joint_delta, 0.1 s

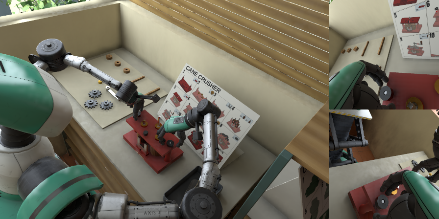R joints 102 51 -83 88 126 -91 -80, 492 -178 139, 0 0 -100, -47 88 0, 44, tips 15 17 124, 23 76 125, 6 77 125, -10 40 66, -22 40 59. L joints 116 23 -97 106 69 -99 114, 513 29 137, -1 -2 -100, -84 -55 2, 44, tips 15 -17 124, 24 -76 126, 6 -76 126, -10 -40 66, -21 -39 59. Torso joints 180. Base. Camera 9 -489 846, 59 44 -68, 66 -74 9

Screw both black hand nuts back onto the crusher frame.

R507396495400491328271501t500500500i500500500m500500500r500500500l500500499 L562389424365661427729499t500500500i500500500m500501500r500500500l501500500 T499 B500500500
